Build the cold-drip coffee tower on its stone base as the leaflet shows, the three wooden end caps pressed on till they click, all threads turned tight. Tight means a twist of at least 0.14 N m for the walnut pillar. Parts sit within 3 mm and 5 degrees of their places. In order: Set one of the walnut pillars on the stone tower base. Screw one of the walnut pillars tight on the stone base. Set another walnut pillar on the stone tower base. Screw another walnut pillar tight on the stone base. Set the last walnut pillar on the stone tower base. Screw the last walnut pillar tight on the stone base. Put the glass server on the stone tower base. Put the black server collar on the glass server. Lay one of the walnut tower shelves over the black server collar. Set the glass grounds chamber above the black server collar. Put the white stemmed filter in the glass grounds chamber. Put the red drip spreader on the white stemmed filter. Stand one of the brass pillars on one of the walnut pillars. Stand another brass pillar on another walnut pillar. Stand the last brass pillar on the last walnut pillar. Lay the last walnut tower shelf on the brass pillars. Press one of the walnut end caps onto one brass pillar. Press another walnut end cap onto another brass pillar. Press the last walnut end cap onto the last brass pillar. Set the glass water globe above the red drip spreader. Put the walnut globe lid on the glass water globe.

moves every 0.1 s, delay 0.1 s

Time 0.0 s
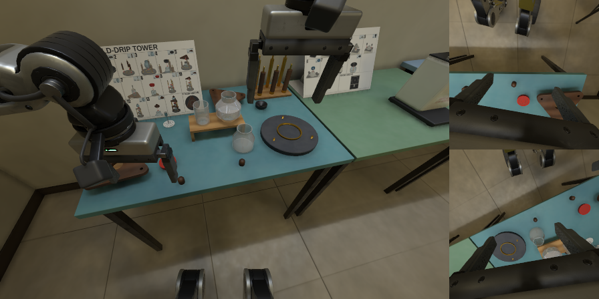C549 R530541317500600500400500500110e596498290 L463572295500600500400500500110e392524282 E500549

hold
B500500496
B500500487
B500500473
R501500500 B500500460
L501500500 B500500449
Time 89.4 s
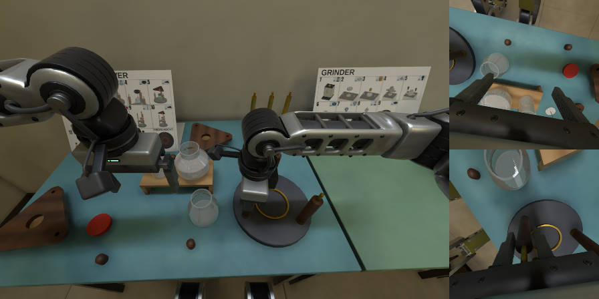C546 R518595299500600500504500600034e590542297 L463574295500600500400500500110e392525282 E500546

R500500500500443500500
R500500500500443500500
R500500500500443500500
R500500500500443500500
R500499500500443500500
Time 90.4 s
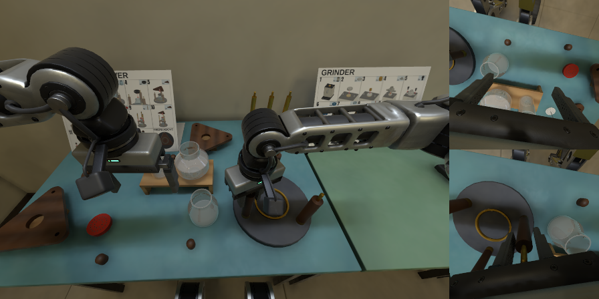C546 R518595299500600500413500451034e590536298 L463574295500600500400500500110e392525282 E500546

R500500500500449500500
R500500500500458500466
R500500500500475500500
R500500500500491499500
hold
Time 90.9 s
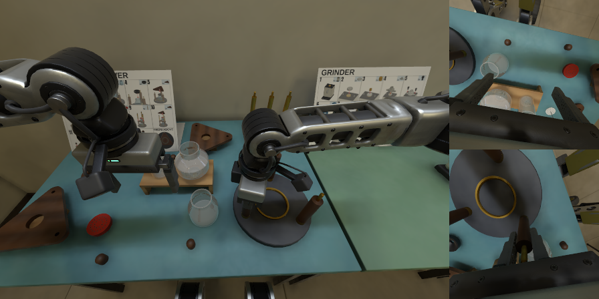C546 R518595299500600500476500403024e590535299 L463574295500600500400500500110e392525282 E500546

R500500500500503500500
R500500500500518500500e501499500
R500500500500535500500
R500500500500547500500
R500500500500554500500
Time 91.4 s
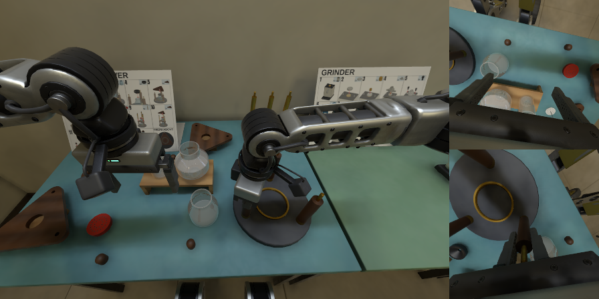C546 R518595299500600500453500412024e590534299 L463574295500600500400500500110e392525282 E500546

R500500500500556500500
R500500500500557500500
R500500500500557500500
R500500500500557500500e500501500
R500500500500557500500
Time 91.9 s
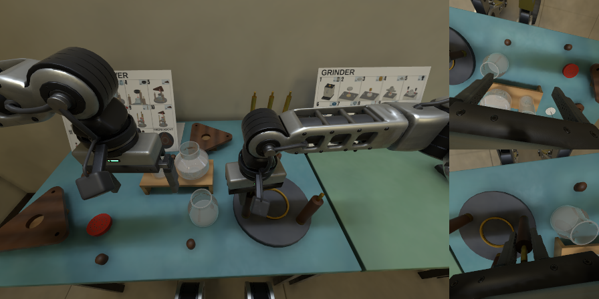C546 R518595299500600500400500495024e590538298 L463574295500600500400500500110e392525282 E500546

R500500500500557500500
R500500500500557500500
R500500500500557500500
R500500500500557500500
R500500500500557500500
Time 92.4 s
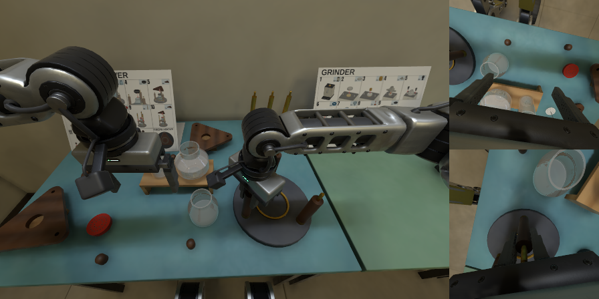C546 R518595299500600500447500585024e590540298 L463573295500600500400500500110e392525282 E500546

R500500500500557500500
R500500500500557500500
R500500500500557500500
R500500500500557500500
R500500500500557500500
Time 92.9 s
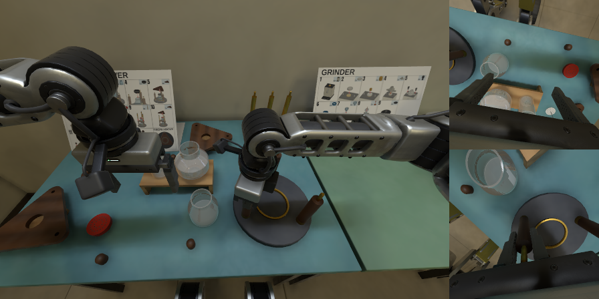C546 R518595299500600500548500587024e590544297 L463573295500600500400500500110e392525282 E500546

R500500500500557500500
R500500500500557500500
R500500500500557500500
R500500500500557500500e499505499
R500500500500557500500
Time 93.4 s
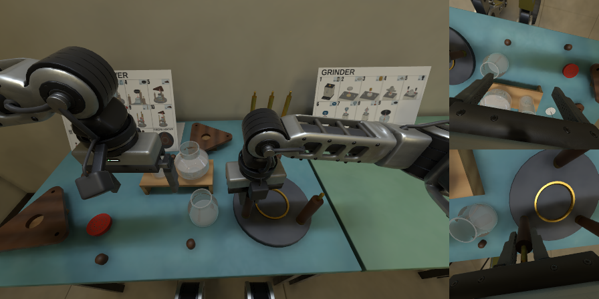C546 R518595299500600500600500500024e590549296 L463573295500600500400500500110e392525282 E500546

R500500500500557500500
R500500500500556500500
R500500500500551500500
R500500500500543500500
R500500500500526500500
